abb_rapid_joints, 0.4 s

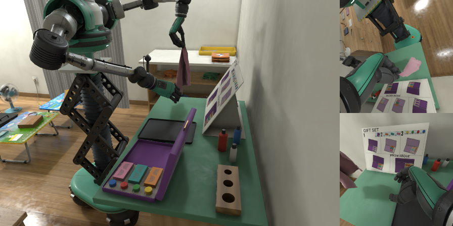R joints 36 78 -69 120 26 -18 100, 434 -187 953, 12 66 -74, 98 -17 0, 45, tips 15 17 125, 21 77 125, 4 77 125, -13 77 122, -27 79 109. L joints 107 24 -99 82 115 -90 -113, 487 53 1145, 46 2 -89, 87 21 45, 0, tips 10 -42 124, 20 -47 125, 4 -53 127, -13 -47 122, -27 -49 110. Torso joints 368. Base. Camera 499 -1200 1358, -6 89 -45, 100 6 -2
T_ROB_R: MoveAbsJ [36.3,77.7,-68.7,119.6,25.9,-18.1,100.3], vmax, fine, tool0;
T_ROB_R: g_MoveTo 45.0;
T_ROB_R: Set_thumb [14.6,16.7,124.6];
T_ROB_R: Set_index [21.1,76.7,125.4];
T_ROB_R: Set_middle [3.9,76.6,125.2];
T_ROB_R: Set_ring [-12.6,77.5,121.7];
T_ROB_R: Set_little [-27.3,79.3,109.2];
T_ROB_L: MoveAbsJ [106.8,24.1,-98.7,81.9,115.0,-89.5,-112.5], vmax, fine, tool0;
T_ROB_L: g_MoveTo 0.0;
T_ROB_L: Set_thumb [9.6,-41.6,124.3];
T_ROB_L: Set_index [20.4,-47.0,124.5];
T_ROB_L: Set_middle [3.8,-52.6,126.7];
T_ROB_L: Set_ring [-12.5,-46.8,121.8];
T_ROB_L: Set_little [-27.2,-49.0,109.6];
Set_torso [367.8];
Set_base [0.0,0.0,0.0];

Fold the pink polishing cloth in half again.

T_ROB_R: g_MoveTo 44.7;
T_ROB_R: Set_thumb [14.7,17.2,124.5];
T_ROB_R: Set_index [21.1,76.5,125.2];
T_ROB_R: Set_middle [4.2,76.9,125.1];
T_ROB_R: Set_ring [-12.5,76.8,121.4];
T_ROB_R: Set_little [-27.1,79.1,109.4];
T_ROB_L: MoveAbsJ [106.2,19.6,-98.7,77.1,114.0,-97.5,-124.3], vmax, fine, tool0;
T_ROB_L: Set_thumb [17.0,-59.8,117.7];
T_ROB_L: Set_index [19.7,-39.1,121.5];
T_ROB_L: Set_middle [4.9,-44.3,122.9];
T_ROB_L: Set_ring [-12.5,-46.4,121.8];
T_ROB_L: Set_little [-27.1,-49.0,109.6];
